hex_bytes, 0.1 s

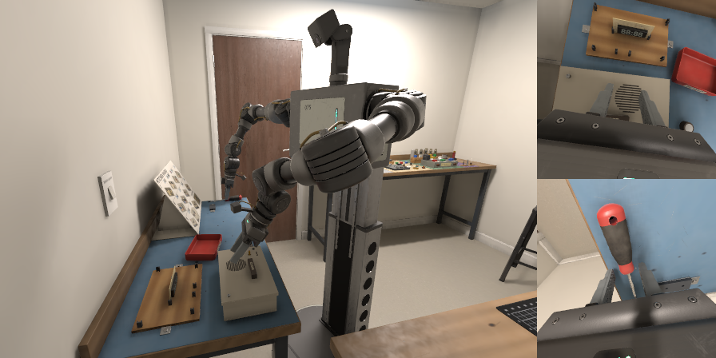R -257 486 1367, -19 98 -5, 24 0 -97, 42. L -102 405 629, -56 82 -8, -14 0 99, 46. Base. Camera 518, 0 27 96, 100 0 0

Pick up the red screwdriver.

80780582D8008008009EB800800800800800800960800800800
